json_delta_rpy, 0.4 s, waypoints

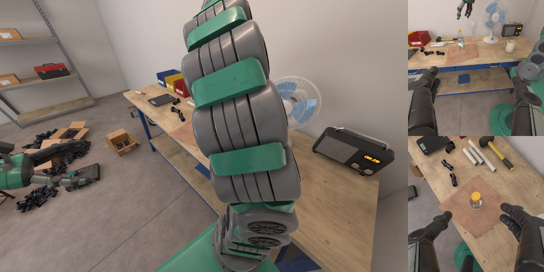R 560 -434 314, 47 -20 -86, -40 -92 0, 87, tips 0 -53 146, 12 52 147, -12 52 147. L 426 111 284, 8 -92 -39, -100 -5 -8, 126, tips 0 75 145, 12 -74 147, -12 -74 147. Camera 20 -47 599, 62 -42 -66, -56 -83 0

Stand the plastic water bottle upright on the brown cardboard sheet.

{"right": {"position": {"x": -11.1, "y": 5.1, "z": 34.0}, "rotation": {"roll": 0.3, "pitch": 0.4, "yaw": 0.5}, "thumb": {"thumb_x": 0.0, "thumb_y": -0.2, "thumb_z": 0.0}, "index": {"index_x": 0.0, "index_y": 0.0, "index_z": -0.1}, "middle": {"middle_x": 0.0, "middle_y": -0.3, "middle_z": -0.1}}, "left": {"position": {"x": 0.1, "y": 0.1, "z": 0.0}}}
